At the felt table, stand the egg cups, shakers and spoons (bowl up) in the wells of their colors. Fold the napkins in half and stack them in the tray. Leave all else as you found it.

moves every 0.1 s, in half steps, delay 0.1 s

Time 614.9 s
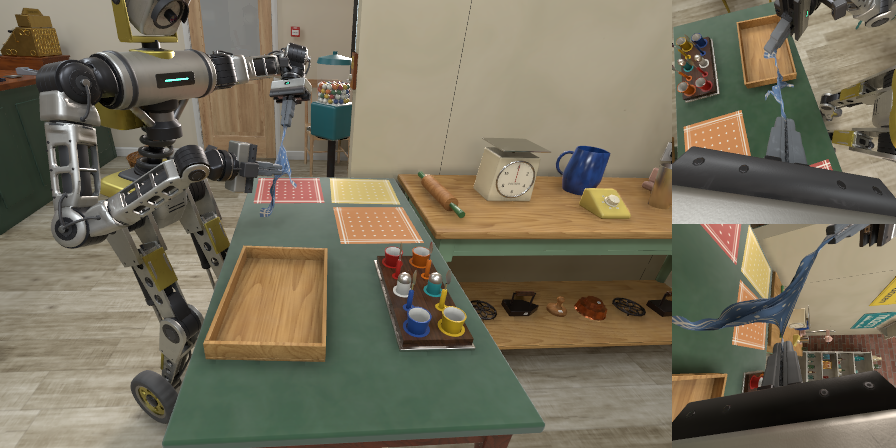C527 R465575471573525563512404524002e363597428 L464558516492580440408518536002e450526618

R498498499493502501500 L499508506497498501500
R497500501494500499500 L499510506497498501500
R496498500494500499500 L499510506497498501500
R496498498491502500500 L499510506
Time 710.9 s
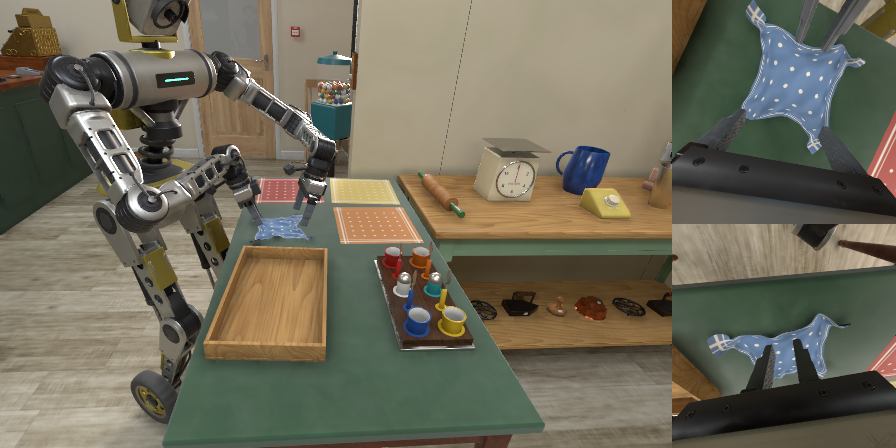C527 R445627499536593508477500597027e398585428 L475623503470595492472499596102e467571576

R500522500
R500518500
R500514500
R500510500
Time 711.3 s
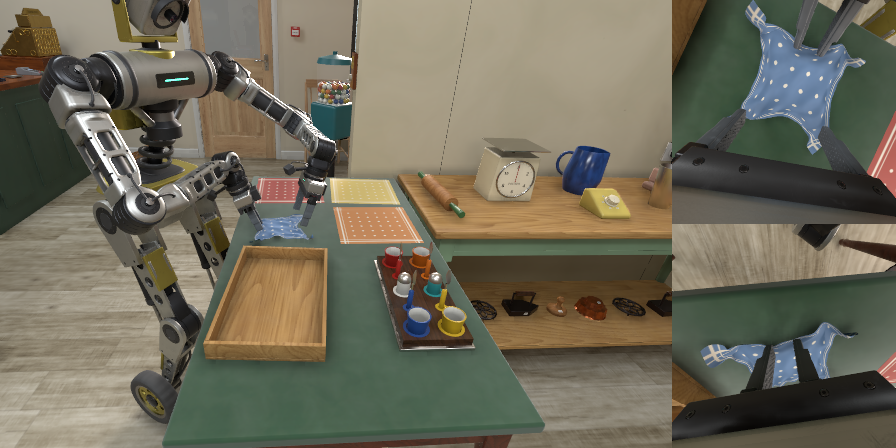C527 R445631499536593508477500597027e396586428 L475624503470595492472499596102e467571576

R500506500
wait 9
R496506498
R494506498
R490506498
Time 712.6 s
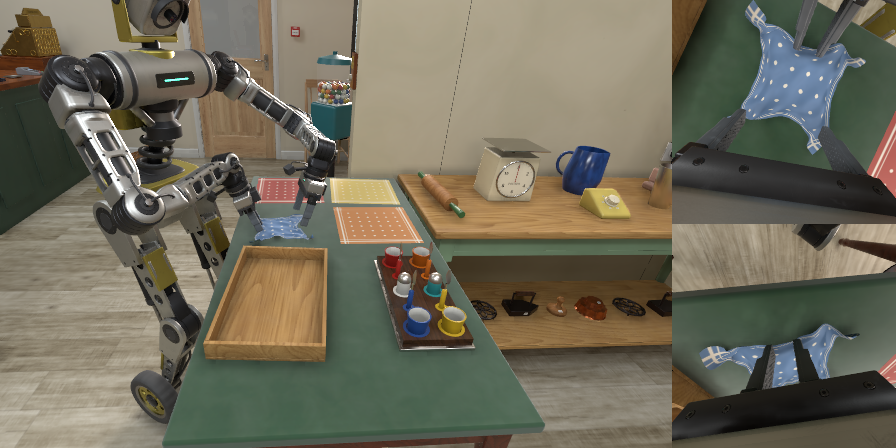C527 R445632499537593509477500597027e396586428 L475624503470595492472499596102e467571576

R488506497
R488506497
R490506498
R490506498
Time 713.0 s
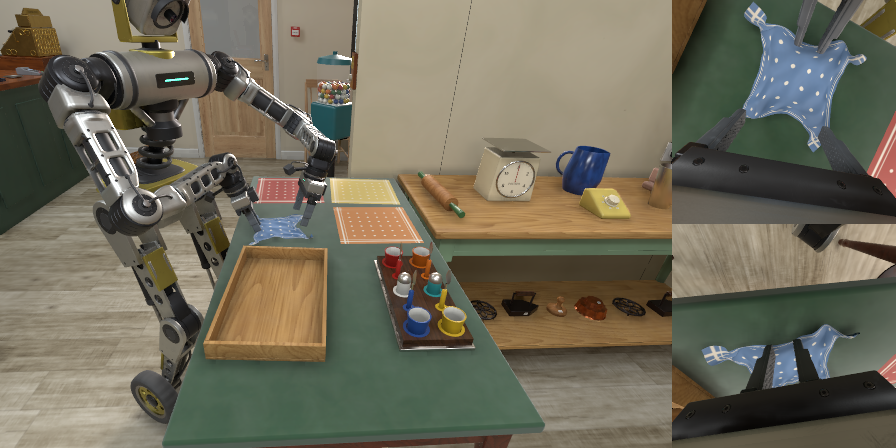C527 R443632498537593509477500597027e395586428 L475624503470595492472499596102e467571576

R489506495
hold
hold
hold
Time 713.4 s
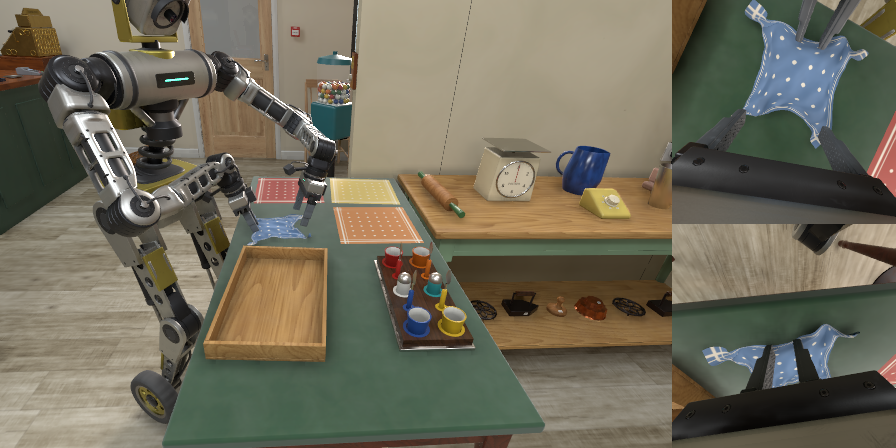C527 R442632498537593509477500597027e394587427 L475624503470595492472499596102e467571576

L496504500
L491506500498500499496
L487510501
L485512500500500500497
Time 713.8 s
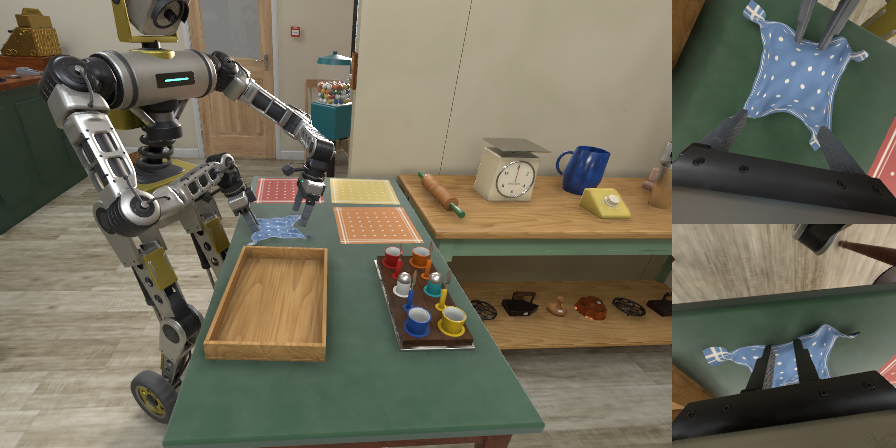C527 R442632498537593509477500597027e394587427 L473624503471595491472500596098e466571576

L481516498500502500500
L481516498
L485518500
L491520500
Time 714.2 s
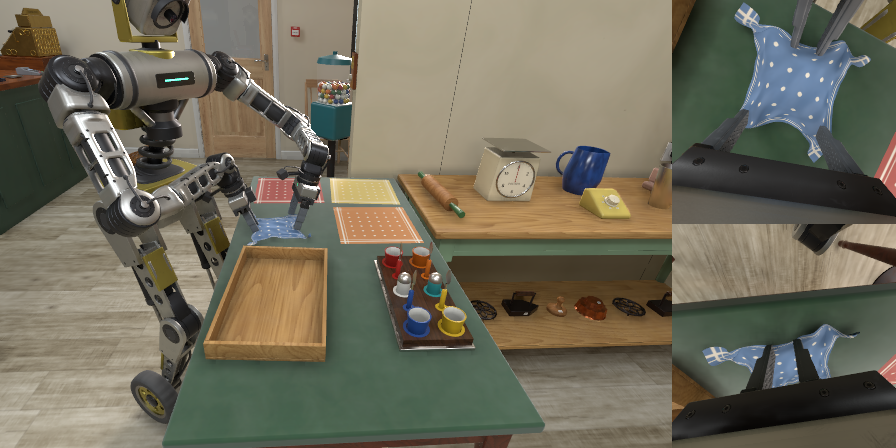C527 R442632498537593509477500597027e394587427 L470628503471595492473500596095e465572577

L496520500
L500518500
L500514500
L500510500
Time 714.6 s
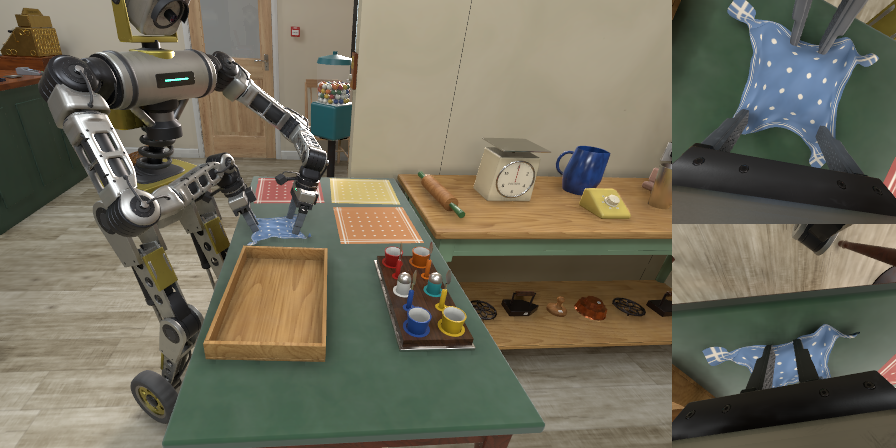C527 R442632498537593509477500597027e394587427 L469631503471595492473500596095e464574577

L500504500500500500497
hold
hold
hold
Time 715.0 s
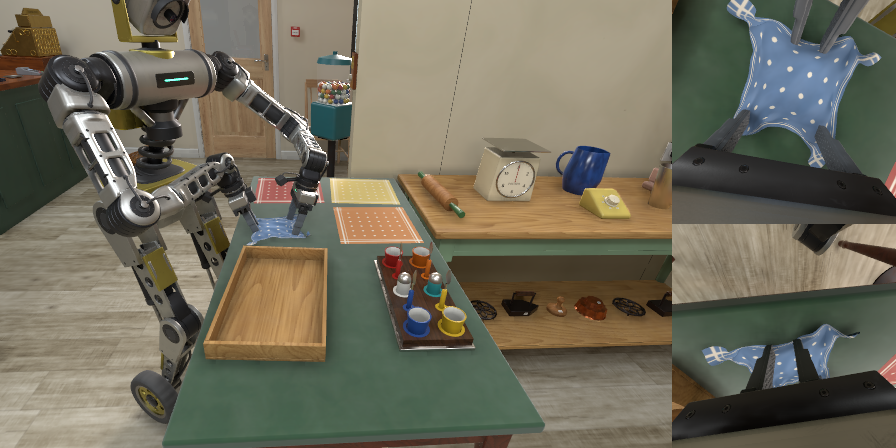C527 R442632498537593509477500597027e394587427 L469632503471595492473500596092e464574577

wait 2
R498508499 L500506500
R498512499 L500510500499500502503
R498516499 L500514500
L501514503500500500497
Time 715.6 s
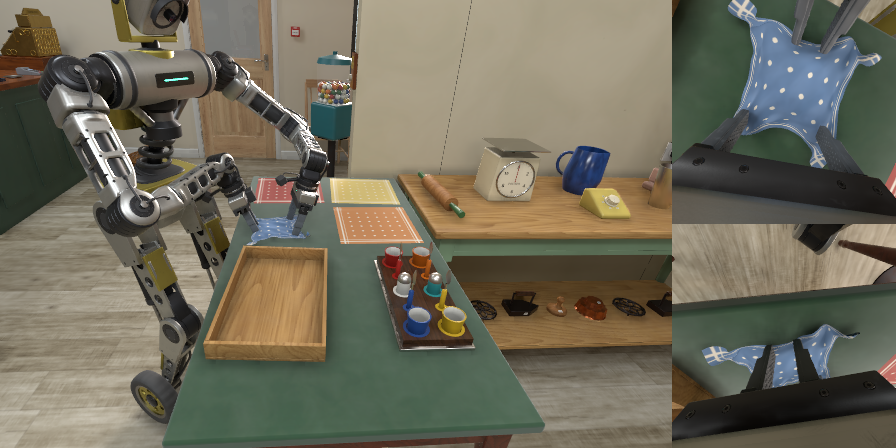C527 R442632498537592509477500597027e394587427 L469632503470595492473500596095e464574576

R498518499499500502500 L501516503
hold
R498520499 L499518502
hold
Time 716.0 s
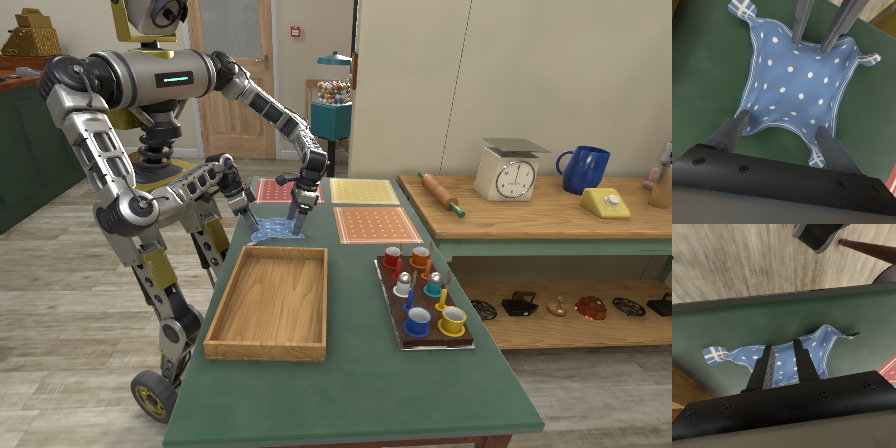C527 R442632498538592509477500597027e394587427 L469632503470595492473500596092e464574576

R496518498
R494518498
R493518497 L501516503
R488518497
R486518496
R485520495
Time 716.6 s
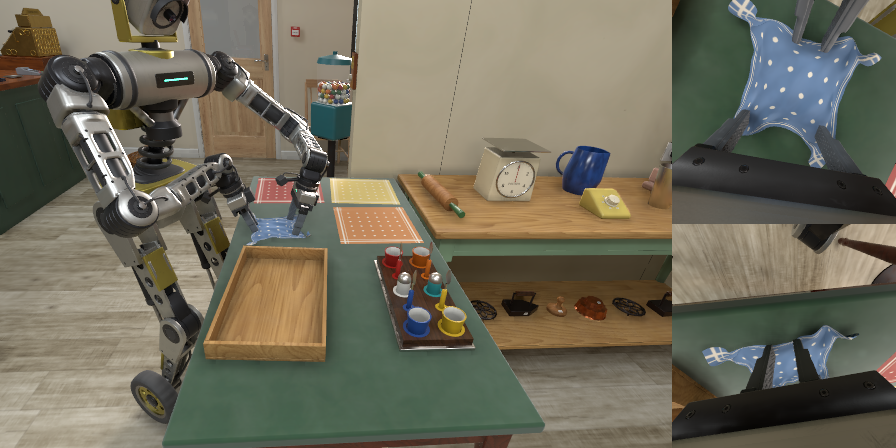C527 R441632498538592509477500597027e393587427 L469632503470595492473500596092e464574576

R485520494
R485522494 L501518503
R485522494
R481522494
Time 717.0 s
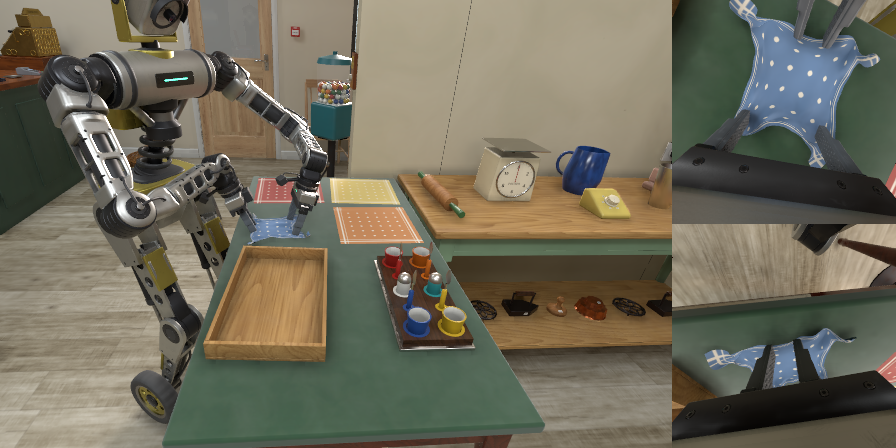C527 R440632498539592510477500597027e392587426 L469632503470595491473500596092e464574576

R483522493
R483522493 L499516502
R483522493
R483522493
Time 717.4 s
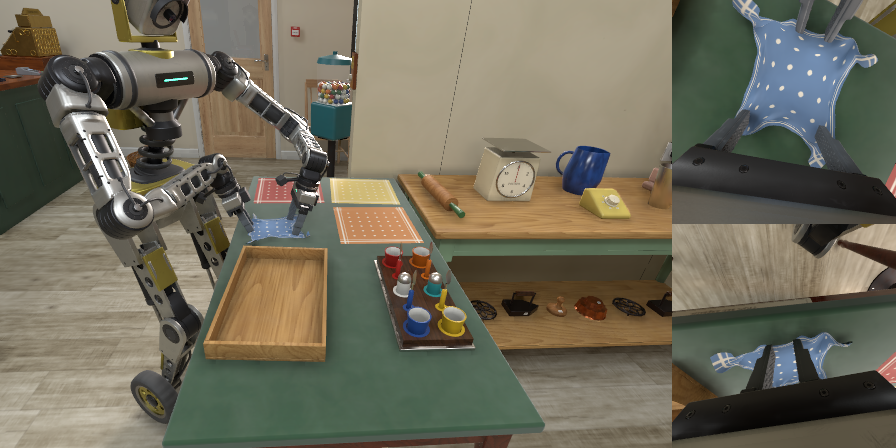C527 R438632498539592510477500597027e391588425 L469632503470595492473500596092e464574576

R483522493 L501518503
R485522494
R487522494
hold
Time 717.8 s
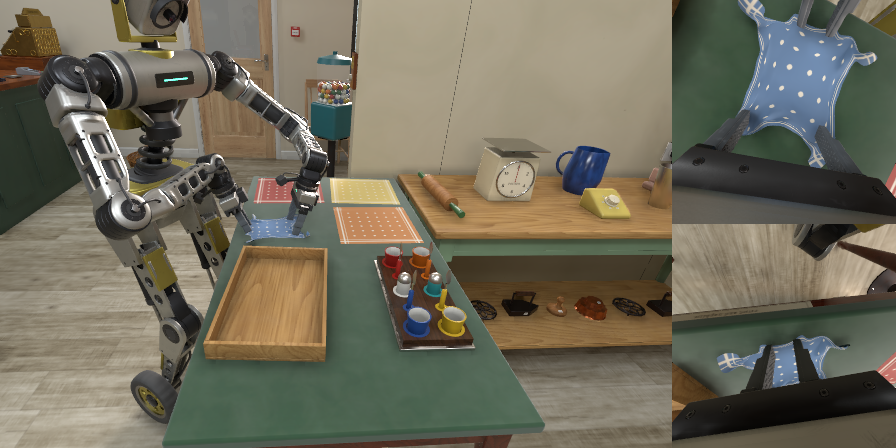C527 R437632497539592510477500597027e390588425 L469632503470595492473500596092e464574576

hold
hold
R490518493 L499514502
R490514493 L499510502
R495512496 L499508502
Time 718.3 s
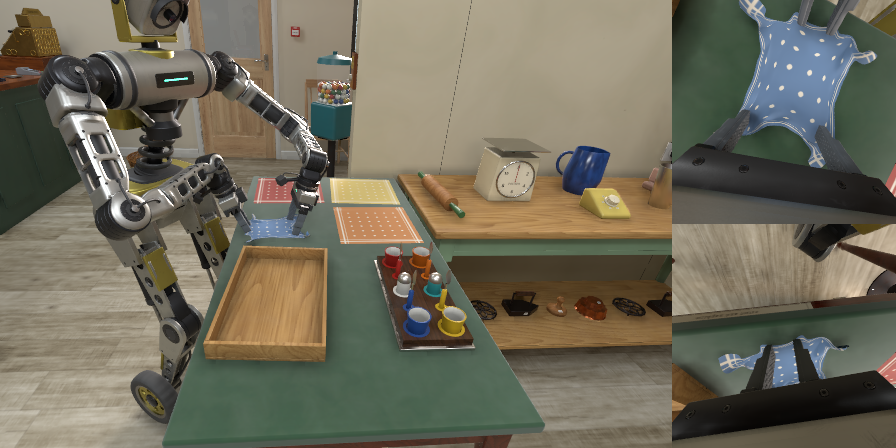C527 R436632497538592509477500597027e390588425 L469632503470595492473500596092e464574576

R499510497
R503510499
R505510498 L499506502
R505508498
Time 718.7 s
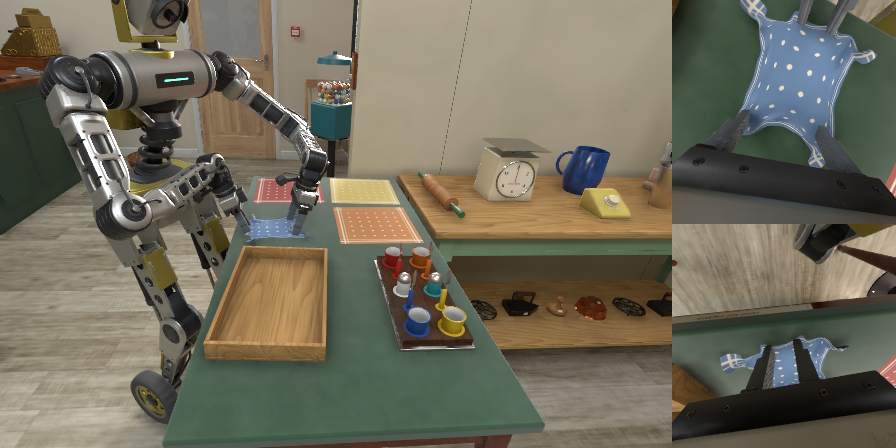C527 R436632497537592509477500597027e390588425 L469632503470595492473500596092e464574576

L499506502500500500503
hold
hold
L499506502500500500497
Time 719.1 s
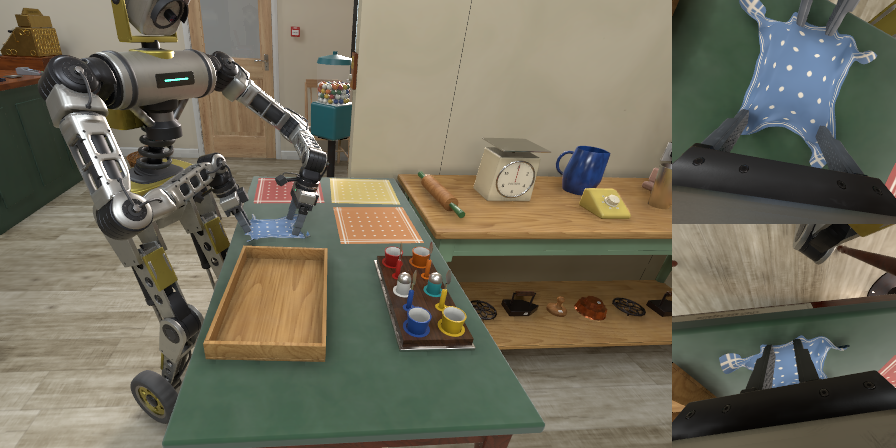C527 R436632497537593509477500597027e391588425 L469632503471595492473500596095e464574576

hold
hold
hold
R503502499 L502500501
R503494499 L504492502
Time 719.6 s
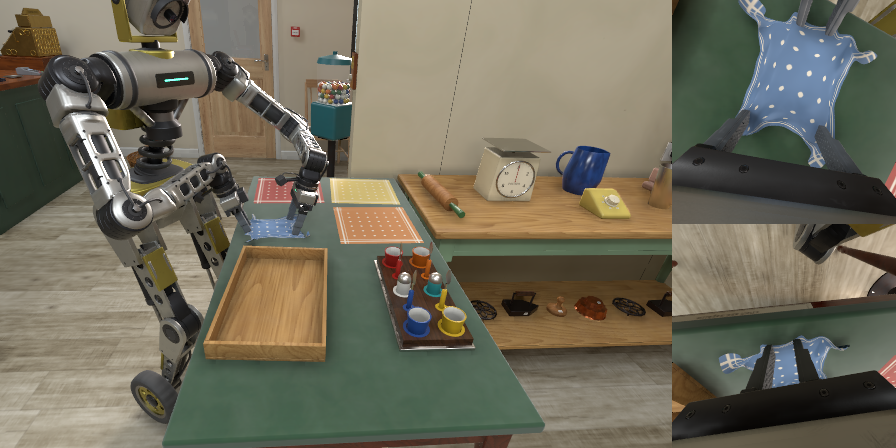C527 R436632497537593509477500597027e391588425 L469632503471595492473500596092e464574576

R503482499 L506480501500500500503
R500472500 L506472501
R500468500 L508468501
R500468500 L508468501
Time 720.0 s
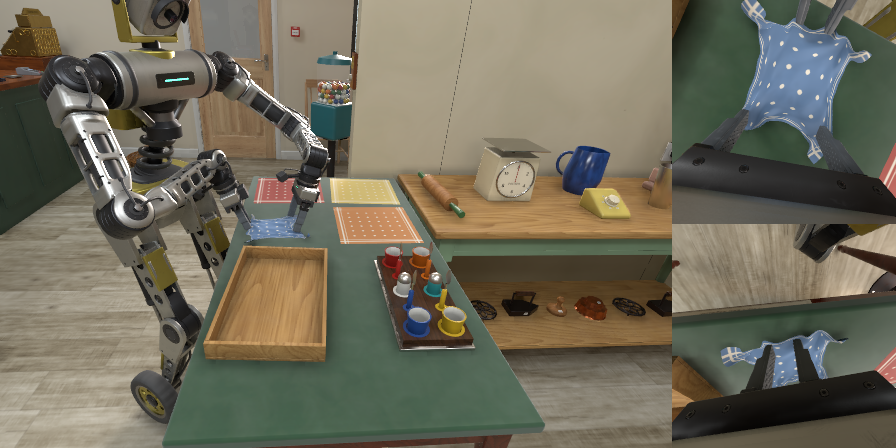C527 R437628497537593509477500597027e392587425 L470628503471595492473500596095e465573577

R500472500 L506470501
R500478500 L504476500
R500486500
L502498501
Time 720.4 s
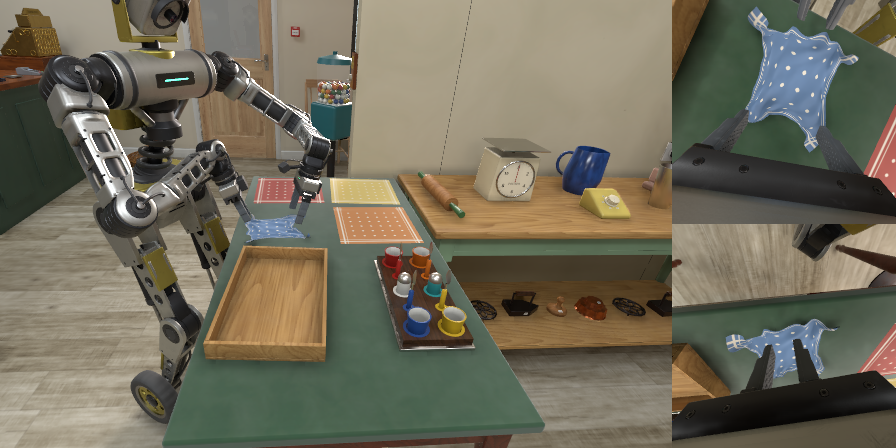C527 R437622497537593509477500597027e393586425 L471622503471595492473500596095e466571577

hold
L500500500
R501502503500500500505 L500500500500502500497
R502502505500502500500 L499500502499506502500
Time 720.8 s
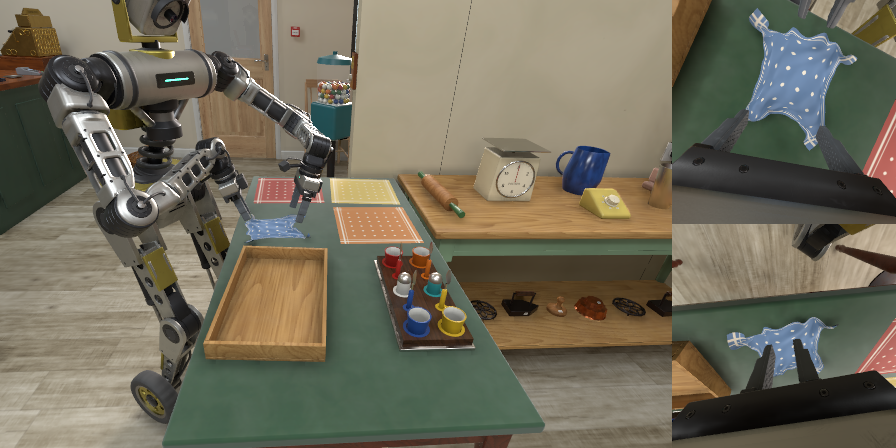C527 R437622497536593509477500597027e394586425 L471621503471595492473500596092e466570577

R502502510499504502511 L499502506499512502497
R502502516499506502500 L500502511498520504500
R503502519498508504512 L499502513498528504496
R504504521498508504500 L498504514498530504500
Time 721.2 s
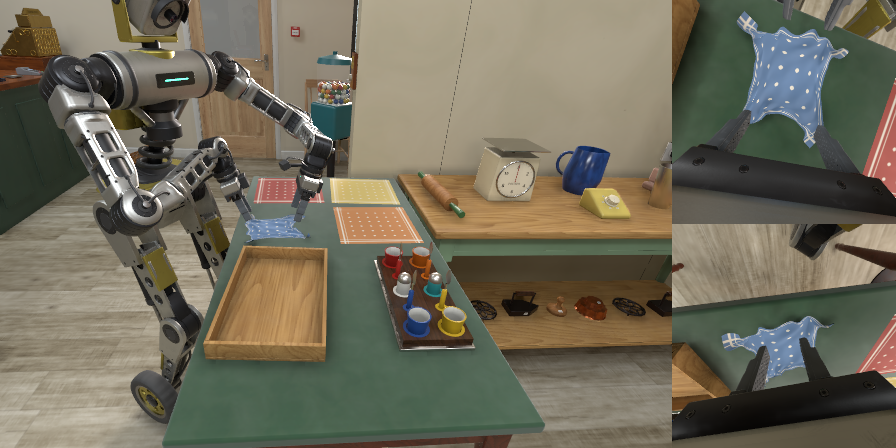C527 R437622499536593507481500598055e395587428 L471622505468595495484500599085e467570577

R504506521501508503511 L498506514501530503496
R504510521501508503500 L498510514502530501500
R506514522499508502509 L497514512500530500497
R505516519500508500500 L499516513499528502500
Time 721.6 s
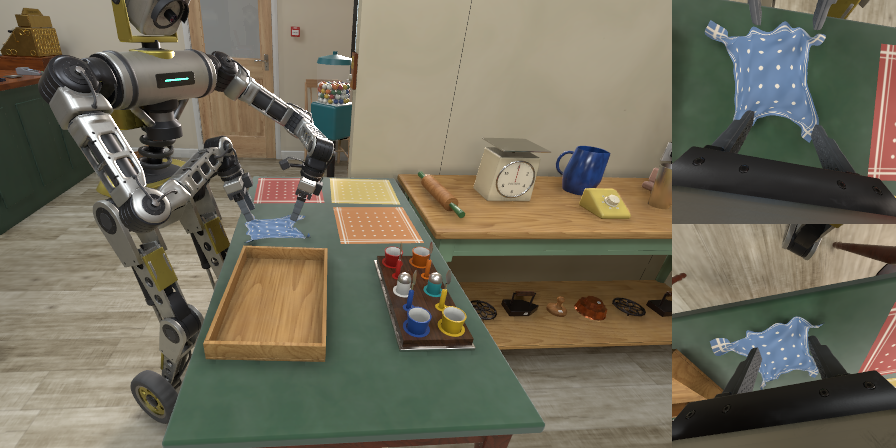C527 R438623504534594505487500599075e396589434 L471623508466594502507500600078e468569576

R504514517500506500504 L500516511500524500500
R502512512500504500500 L499512508500518500500
R500508509 L499508506500512500500
R500504504500502500500
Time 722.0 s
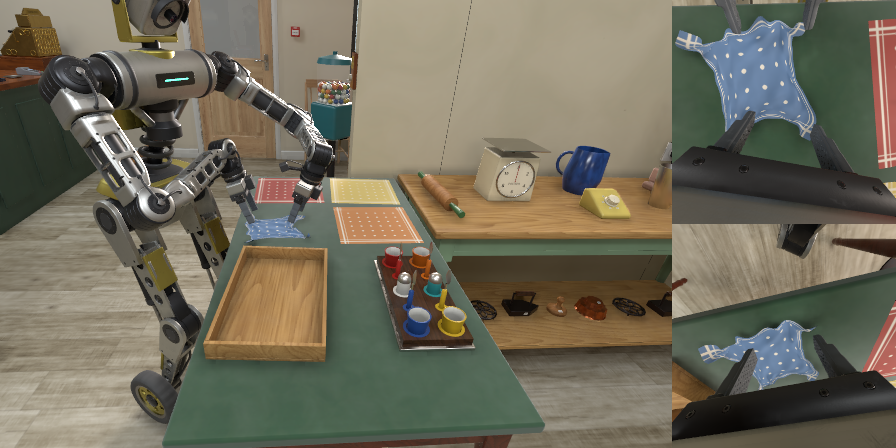C527 R439626507534594503491500600079e397590439 L471626510466594508523500597078e468569575

L500502500500502500497
L500502500500500500497
L500500500
hold
hold
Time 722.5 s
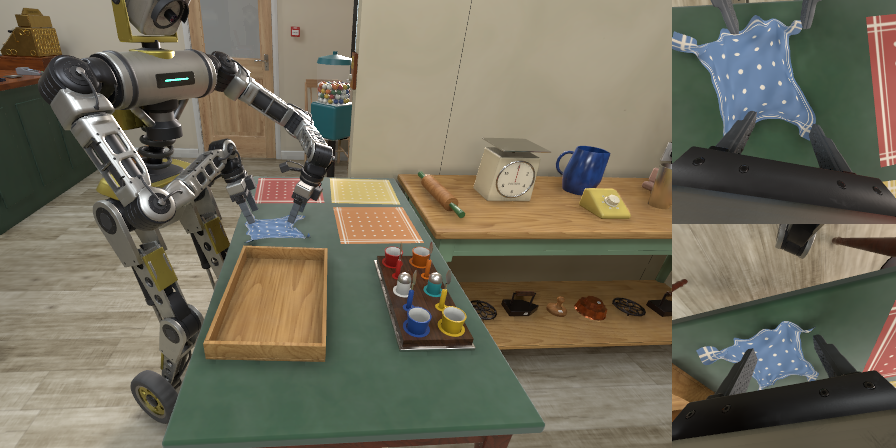C527 R439627508534594503491500600079e397590440 L471627511467594508525500597075e468570575

hold
R500504500e504496495 L500504500
R500506500 L500506500500500500503
R501508498 L498510499
R498512499 L498512499
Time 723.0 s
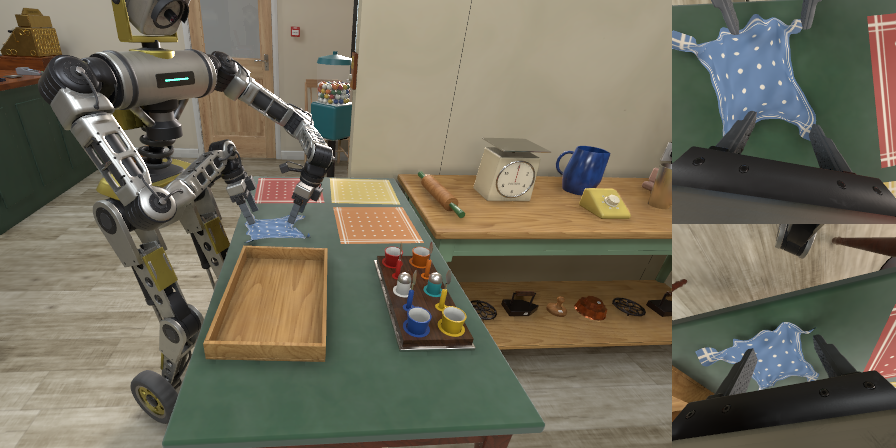C527 R439627508534594503491500600079e397590439 L471627510467594508525500597078e468570575

R498514499501498498500 L500512500
R498512499501494498500 L500512500
R496512500500492500500 L500512500
R496512500500492500500 L500512500
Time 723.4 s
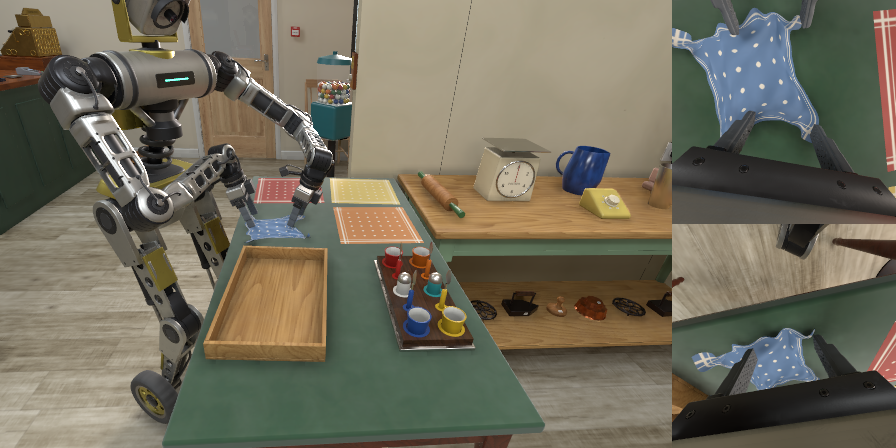C527 R439630507535594504489500599079e396590438 L470630510467594508525500597078e467570574

R497510501 L500510500
R500508500 L500508500
R500508500 L500506500
L500506500
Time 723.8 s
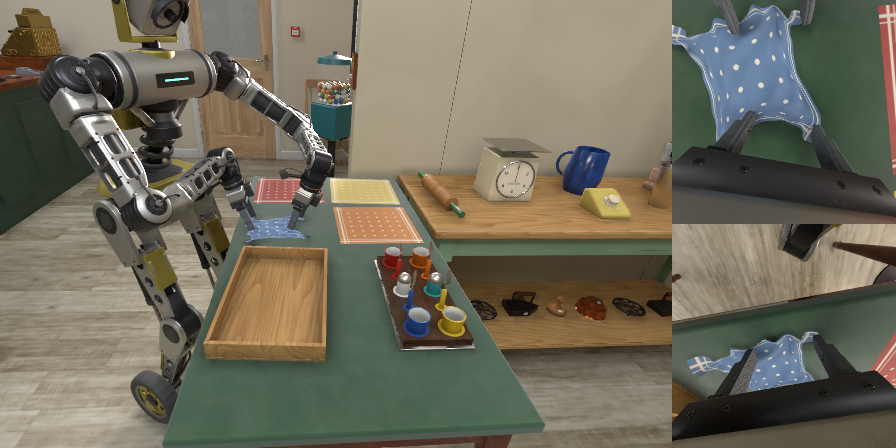C527 R438632508535594505486500599079e395590437 L471632510467594508525500597078e467571574

R500506500
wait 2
R500508500 L500508500
R500512500 L500512500
R500516500 L500514500
R500518500
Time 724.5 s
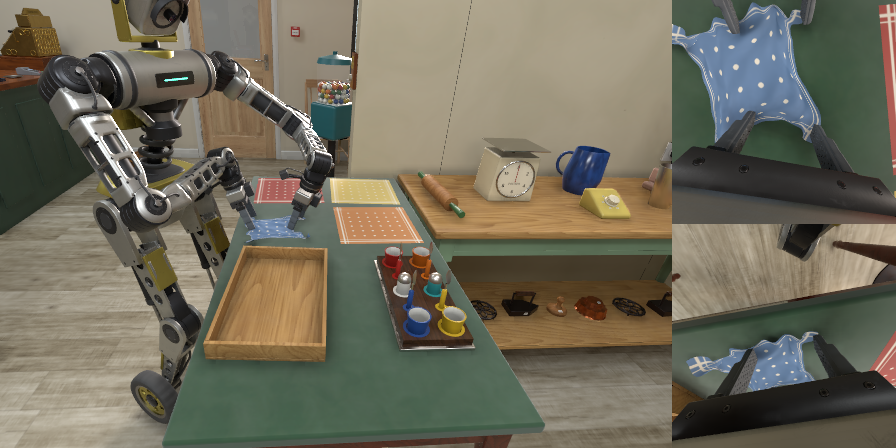C527 R438632508535594505486500599079e395590437 L471632510467594508525500597078e467571574

L500516500
hold
R500518500501500503503 L502516501500498500503
L504516502500494500500
R498518499 L507516505500492500500
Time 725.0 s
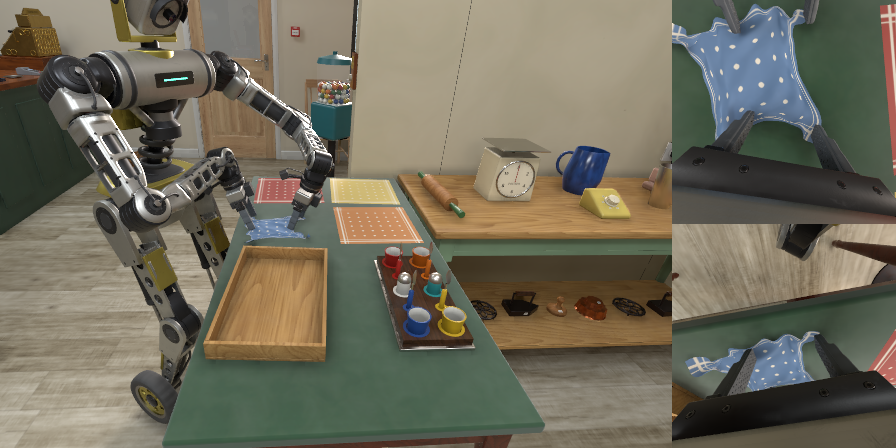C527 R438632508535593505486500599082e395590437 L471632510467594508524500597080e467571574

L510516507500492500500
R496518500500502504503 L511516509501492498504
L513516510501490498500
R496518500501502503503 L513516510500488500503
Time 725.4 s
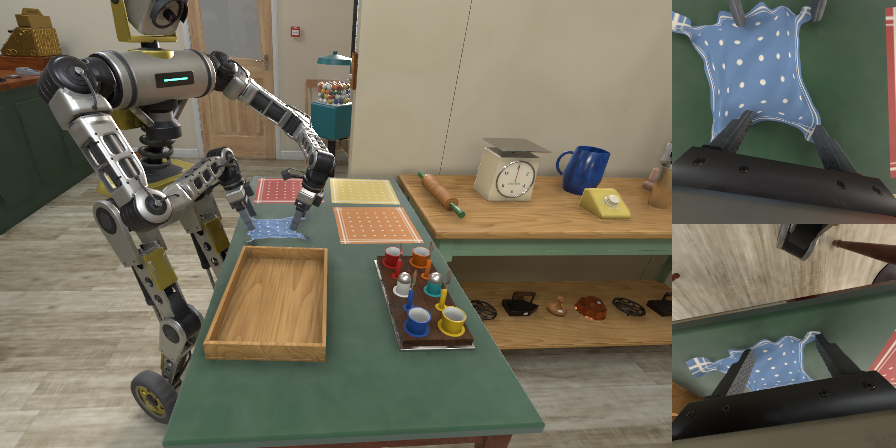C527 R438632508535593505486500599084e395590438 L472632510467594506518500598084e467571574

R495518502 L513518510500488500500
R493518501500502504500 L513518510500490500503
R493520501500502504500 L512518512500488500500
R492520503500502504505 L512518512501488498503
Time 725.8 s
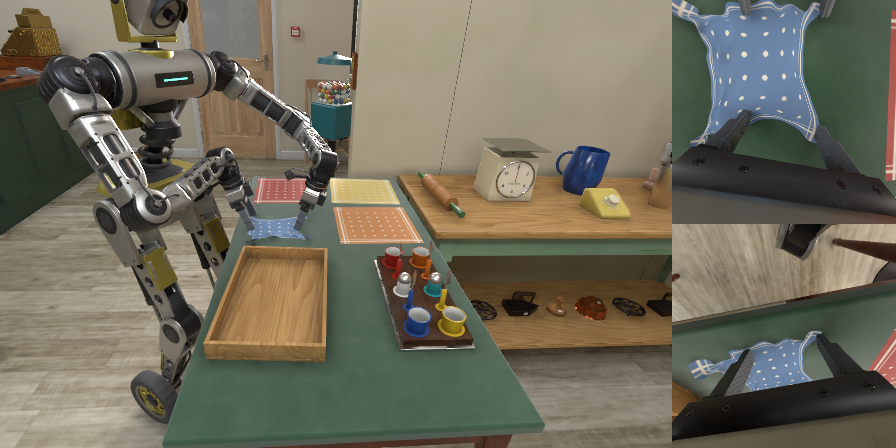C527 R438632508536593504487500599087e395590438 L474632511466594503511500599090e467571575

L512518512501488498500
R492518503500502504500 L514518513500488500503
R490518502 L514518513500488500500
R490520502500502504504 L512520512500490500503
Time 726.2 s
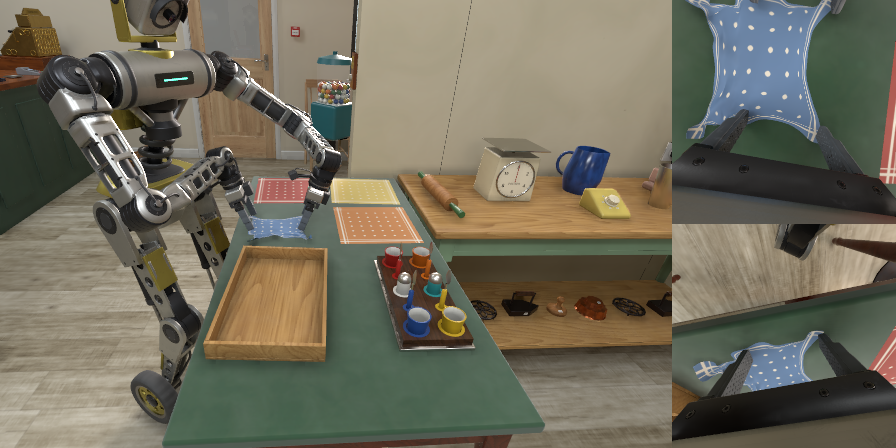C527 R437632509536593504488500599092e395591439 L477632512466594500502500600095e466571577

R492520503 L512518512500490500500
R493518501 L512518512501490498503
R490520502500502504500 L512518512501490498500
R490520502500502504504 L510518511501490498500
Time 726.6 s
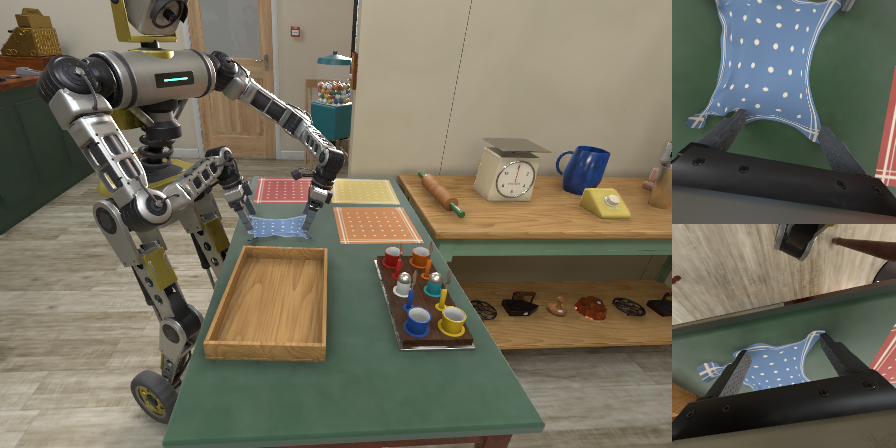C527 R437632509536593504489500599096e395591439 L479632513466594498495500600100e466570578

L510518511500492500500
R493518501499502506500 L509518510500494500500
hold
L505518509501498498503
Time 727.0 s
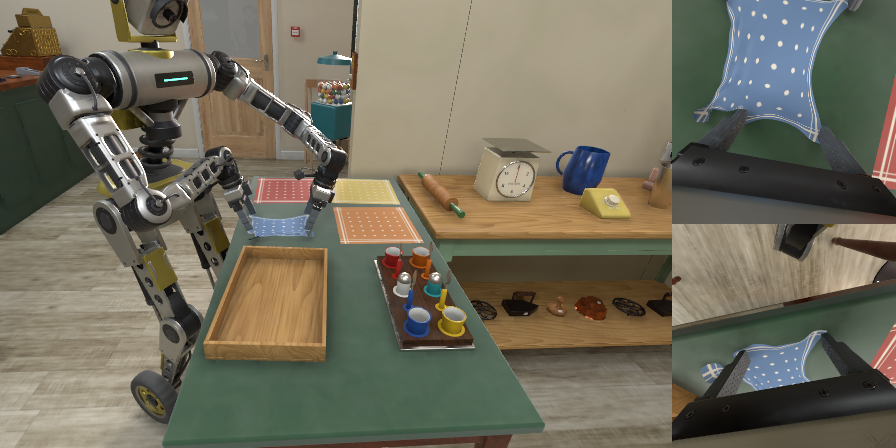C527 R437632509536593504489500599100e394591440 L480632514465594496490500600100e466570579

L503518508501500498503
hold
hold
L504518506501500498497
hold
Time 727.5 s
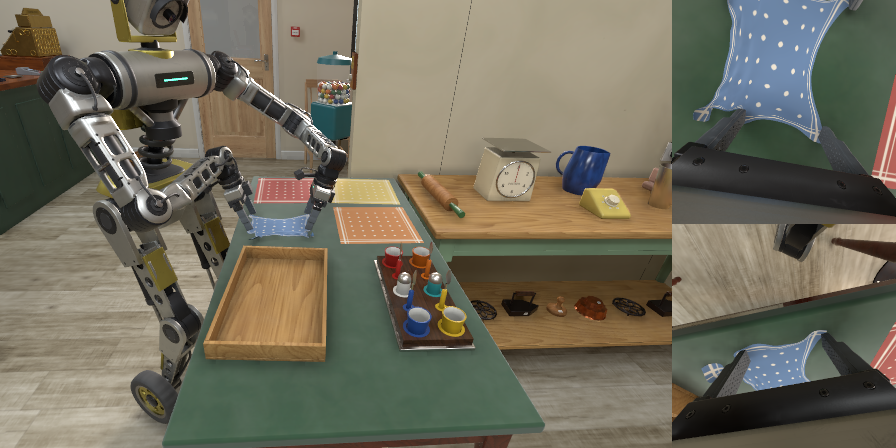C527 R437632509536593504489500599100e394591440 L480632514465594496490500599103e466570579

L502518505
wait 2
R493520501 L502520505
R493524501 L502522505500500500503
R493526501 L504524506
